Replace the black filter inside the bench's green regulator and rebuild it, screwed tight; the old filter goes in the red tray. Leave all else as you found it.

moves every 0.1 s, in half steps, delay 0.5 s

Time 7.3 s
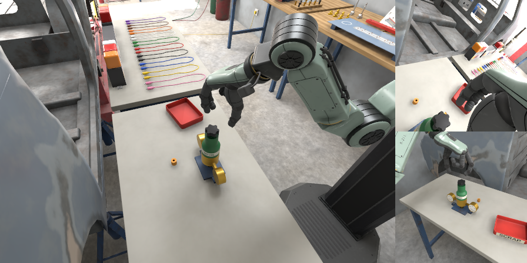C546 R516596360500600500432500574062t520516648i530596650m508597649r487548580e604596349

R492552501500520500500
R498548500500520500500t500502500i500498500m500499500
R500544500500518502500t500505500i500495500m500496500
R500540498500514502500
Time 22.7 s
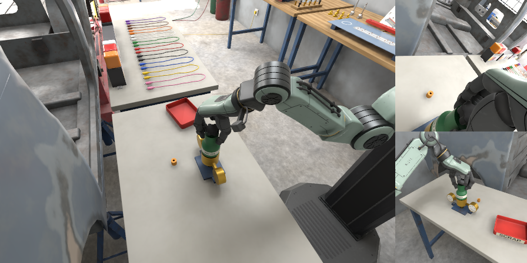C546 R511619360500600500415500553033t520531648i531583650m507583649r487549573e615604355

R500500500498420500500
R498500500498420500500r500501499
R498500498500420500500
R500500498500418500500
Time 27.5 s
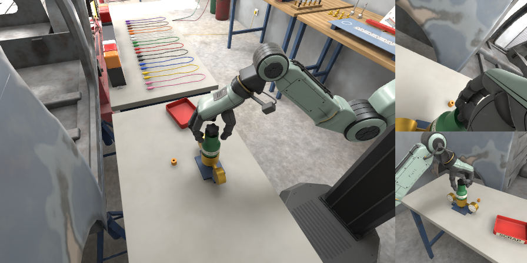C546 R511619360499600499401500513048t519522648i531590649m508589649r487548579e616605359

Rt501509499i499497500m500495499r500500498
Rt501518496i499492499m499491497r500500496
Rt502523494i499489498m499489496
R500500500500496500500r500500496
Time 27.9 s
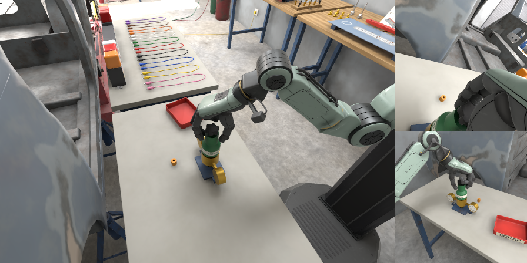C546 R511619360500600499404500529039t520526648i531585649m508585649r487548579e616605358

R500500500502482500500t502523494i499489497m500487496r500500497
R498500500500464500500r500500497
R498500500500444500500t501523494r500501497
R500500500500428500500r500501497
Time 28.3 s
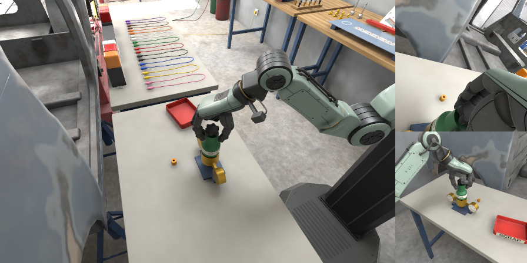C546 R511619360500600500404500529034t520530648i530583650m508583649r487548576e616605358

R500500500498420500500
R500500500498418500500r500501497
R500500500498420500500
R500500498500418500500
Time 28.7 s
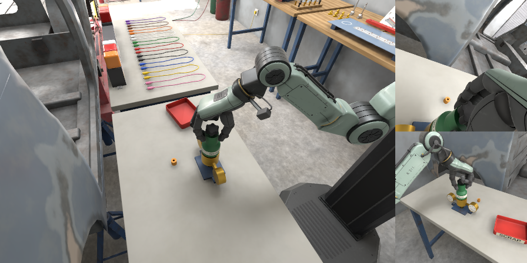C546 R511619360500600500400500503033t520530648i530582649m508582649r487549572e616605361

R500500498500416500500r500502499
R500500498498418500500
R500500498498422500500
R500500498500426500500
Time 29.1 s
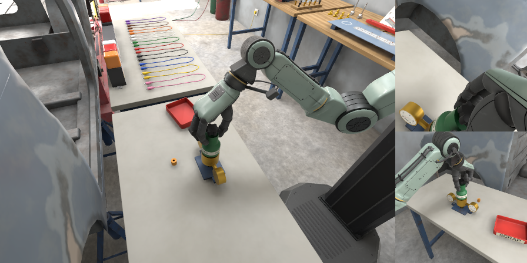C546 R511619360500600500416500445033t520530648i530582649m508582649r487550569e609600369

R500500498500434500500
R500500498500446500500
R500498498500466500500
R500496498500486500500
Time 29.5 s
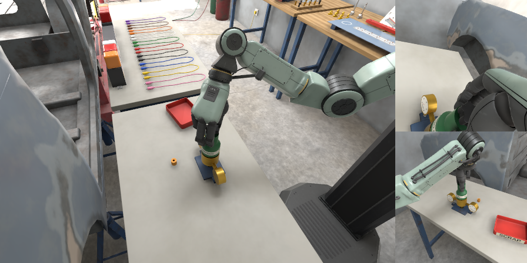C546 R511619360500600500465500406033t520529648i530582649m508582649r487552568e597588374

R500492498
R500488498500506500500
R500488498500508500500
hold
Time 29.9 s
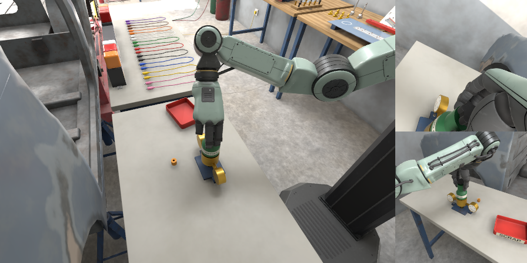C546 R511619360500600500504500400033t520529648i530582649m508582649r487552568e588577375

hold
R500496498502498502500
R500502498502494502500t502519495i499493498m499491497
Rt500506499i500498500m500497499
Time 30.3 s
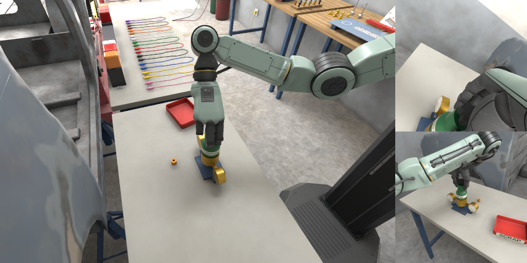C546 R511619360501600500503500400033t519529648i531582649m508582650r487552568e588577375

Rt499500500i500501500m500501500
Rt500499500
Ri500501500m500501500
Rt500500499i500501500m500501500
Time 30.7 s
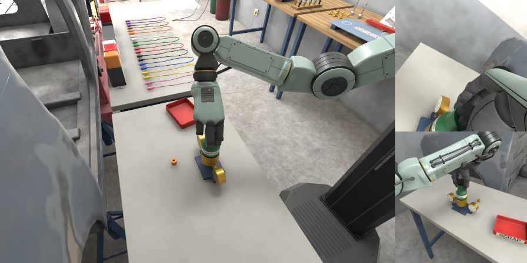C546 R511619360500600500505500400033t519529648i531581649m508582650r487552568e588577375

Rt500498500i500503500m500503500
Rt500495500i500506500m500506500r500499503
Rt500495500m500506500r500499506
Rt500497500i500504501r500499506
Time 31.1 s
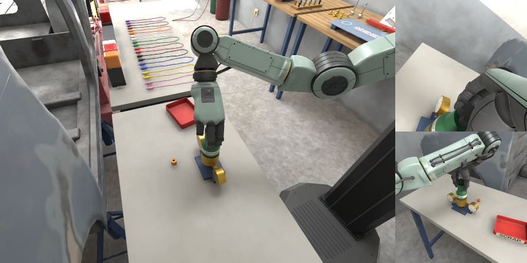C546 R511619360500600500506500400038t519526649i531583649m508583650r487552568e588576375

R500500500500504500500r500499506
R500500500500518500500t500501500r500498505
R502500500500536500500r500498505
R502500500500554500500
R500500500500568500500
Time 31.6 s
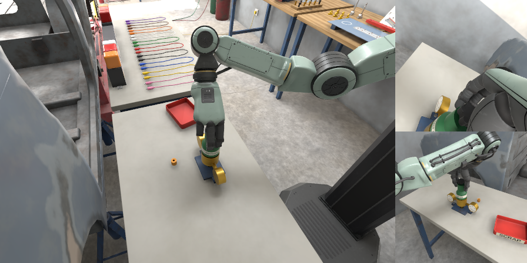C546 R511619360500600500506500400047t519522648i531588649m508589650r487551570e588576375

R500500500500574500500r500500501
R502500500500578500500
R500500500500582500500
R500500498500582502500
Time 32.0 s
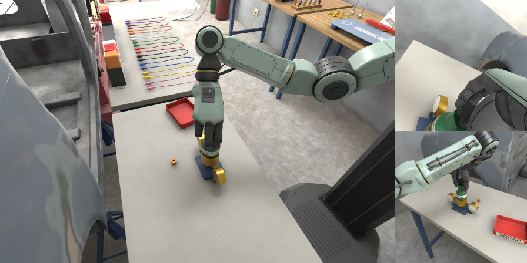C546 R511619360500600501486501401049t519522648i531590650m508590650r487549578e594584374

R500500498500582502500
R500502498500580500500
R500502498500580500500
R500500500502580500500
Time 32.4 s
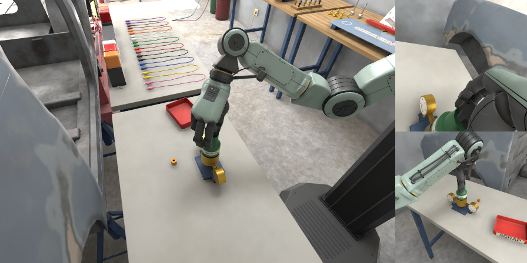C546 R511619360501600501434501425049t519522648i531590650m508590650r487548580e606597371

R500500500502572500500t500503500i500496500m500497500
R500500498502556500500t500504500i500494500m500495500
R500502498502534498500t500504500m500495500
R498502498502514498500t500504500m500496500
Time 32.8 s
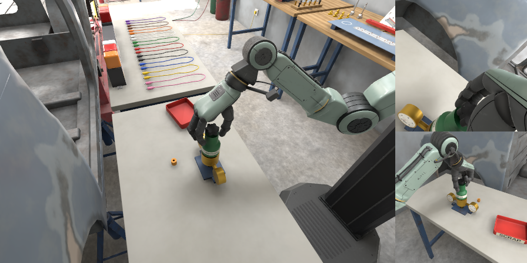C546 R511619360500600499403500477049t519522648i531590650m508590650r487548580e615604364

Rt501500500i500498500m500499500
Rt501508499i500494499m500496499r500500498
Rt502518496i499489497m500492497r500500496
Rt501521495i499488497m500490497
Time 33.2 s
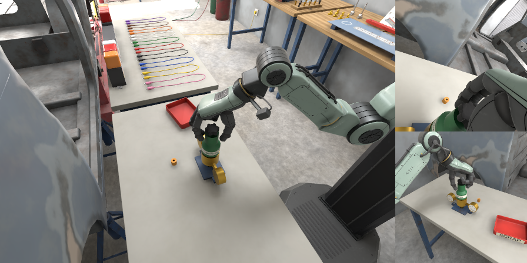C546 R511619360499600500403500526042t519525648i531585650m508587650r487548580e616605358

R500500500500490500500r500500496
R500498500500474500500i498489497m499491497r500500497
R500500500500454500500t501516497i498491498m500493498r500500497
R500500500498434500500m500493498r500501497
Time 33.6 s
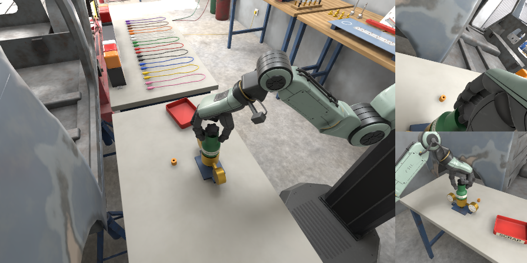C546 R511619360500600500404500529034t520529648i531582650m508583649r487549578e616605357

R500498502498422500500t502518496i499490498m500492498r500501497
R500500502500420500500t502521494i499488497m500491497r500501497
R500500500500420500500t502523494i498487497m500489497r500501497
R500500500498418500500
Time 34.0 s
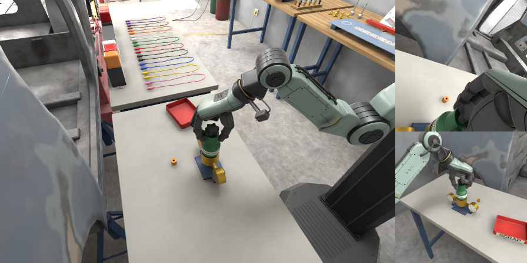C546 R511619360500600501400500510033t520529648i531581650m508582649r487549573e616605360

R500500500498416500500t501523494r500501498
R500500500498416500500r500502499
R500500500500420498500
R500500500500424498500
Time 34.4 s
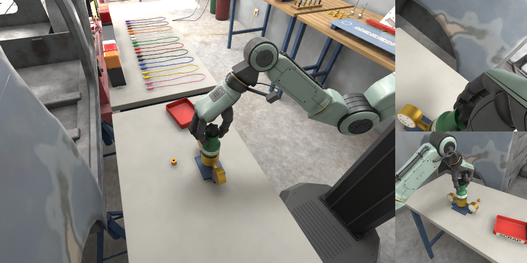C546 R511619360500600501412501452033t521530648i531581650m508582649r487550570e611601368

R500500498500428500500
R500500498500440500500
R500500498500456500500t500523493m500491496
R500496498500476500500
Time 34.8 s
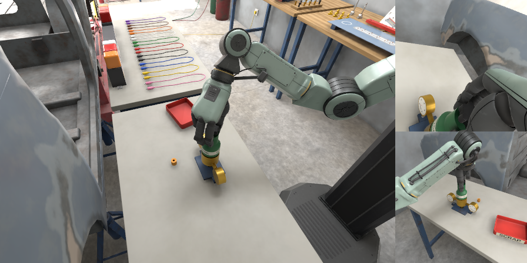C546 R511619360500600500458500409032t521530648i530581650m508581649r487552568e599590374

R500494498
R500492500500504500500t500520495i499489497m500491497r500500499
R500490500500508500500t500515497i499491498m500493498
R500492500
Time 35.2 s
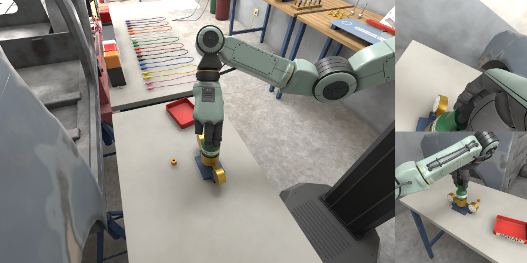C546 R511619360500600500502500400032t521529648i530581650m508581649r487552568e588577375

Rt500516496
R500498500
hold
hold
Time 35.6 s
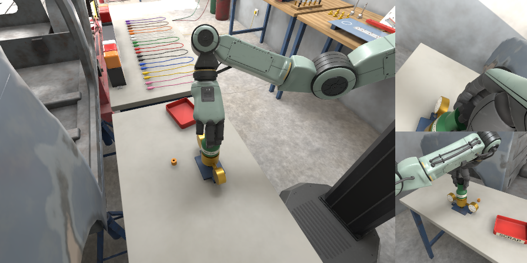C546 R511618360500600500504500400033t520530648i531581650m508582649r487552567e588576375

R502488502500502500500
R502478502500506500500
R500472500500510500500
R502472500500514500500t502519495i499490497m500492497
R502472500500516500500t502521495i498489497m500491497
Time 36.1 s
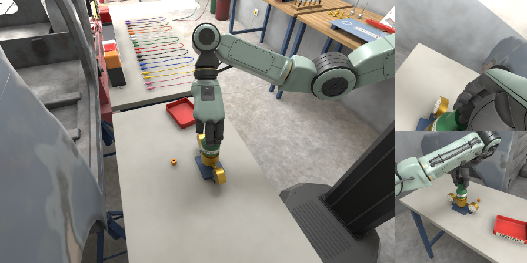C546 R511617360500600500502500400033t519529648i531581650m508582650r487552567e588577375

R502472500500518500500t502523493i498488496m500489496
R500472500500518500500
R500474500500516500500
R500474500500516500500t502523494
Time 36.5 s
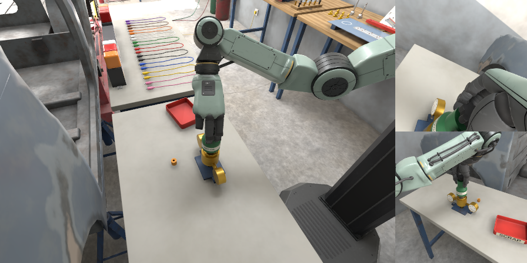C546 R511612360500600500495500400033t519529648i531581650m508582650r487552567e589578375

R500472500500518500500
R500472500500518500500
R500472498500518500500
R502468498500520500500
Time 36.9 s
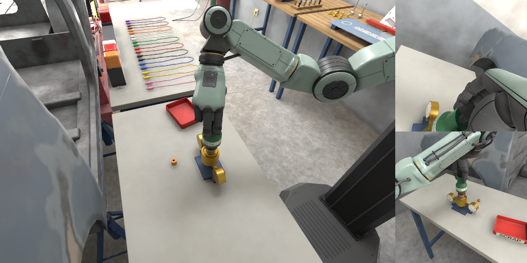C546 R511606360500600500482500402032t519530648i531581650m508582649r487552567e590580375

R503468494500524500500
R508480483500522500500
R513496467500520500500
R521514444500518500500
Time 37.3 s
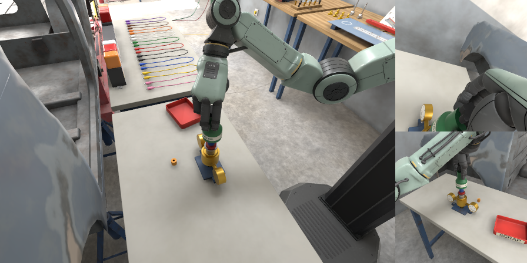C546 R511600360500600500468500405032t519530648i531581650m508582649r487552567e591581375

R529528424500516500500
R536534413500516500500
R539536407500518500500
R539538407500518500500
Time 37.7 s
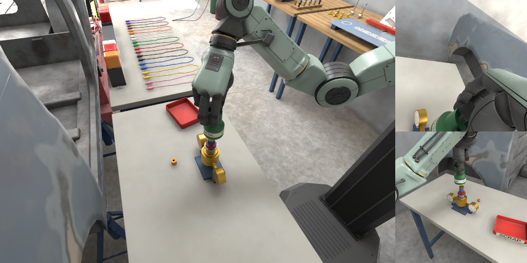C546 R513596357500600500453500412032t519530648i531581650m508582649r487552567e594585373

R537540407498518500500
R534542411498520500500
R534550417500522500500t503523494i498488497
R528564434500524500500
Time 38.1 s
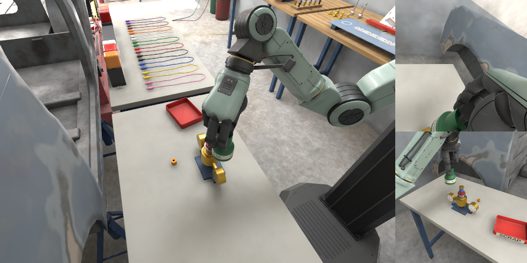C546 R520603338500600501441500419032t519530648i531581650m508582649r487552567e604596362

R520576452500526500500
R513586467500530502500
R508590477500530502500
R507576485498524500500
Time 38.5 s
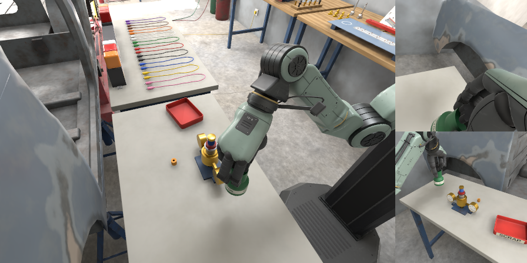C546 R528613319500600500429500429032t519530648i531581650m508582649r487552567e616605352

R505554490498516500500
R502536496500508502500
R500526500
R500512502
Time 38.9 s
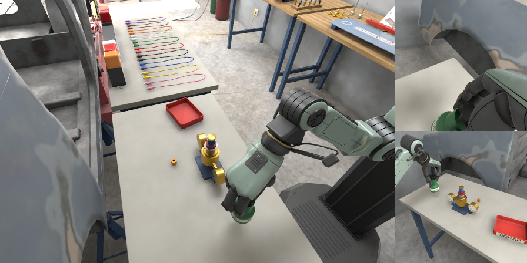C546 R531632310500600500416500446033t520530648i531581650m508582649r487552567e629612349

hold
hold
hold
Rt501512497i499494498m500495498
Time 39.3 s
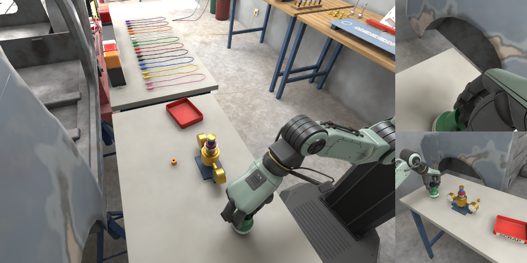C546 R532641309500600500412500453033t520530648i531581650m508582649r487552567e634614349

Rt500499500i500499500m500499500
R500500500i500501500m500501500
hold
Rt500500499i500501500m500501500
Rt500499500i500501500m500501500
Rt500496500i500505500m500505500r500500501
Rt500491501i500509500m500509500r500498505
Ri500509500r500498506
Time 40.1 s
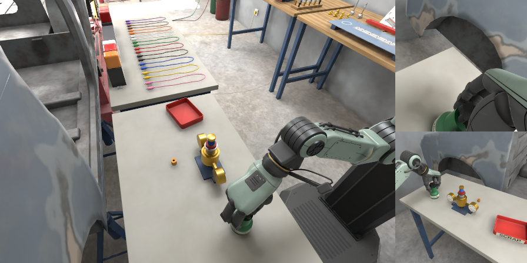C546 R532642309500600500412500453037t520527648i531583650m508584650r487552567e634614349

Rt500495500m500505500r500499506
Rr500499507
Rr500499506
R500488500r500498505
R500468500
R500448500
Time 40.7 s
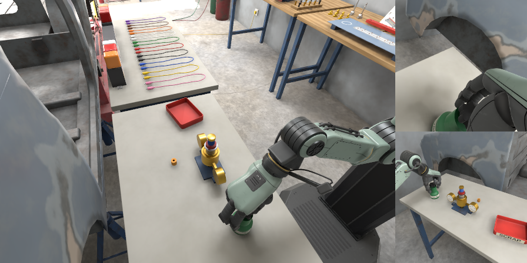C546 R532642309500600500412500453054t520519649i531592650m508592650r487550572e634614349

R500440500
R498442502t500503500i500496500m500497500
R497452506500504500500t500505500i500495500m500495500
R492464519500506500500i500495500
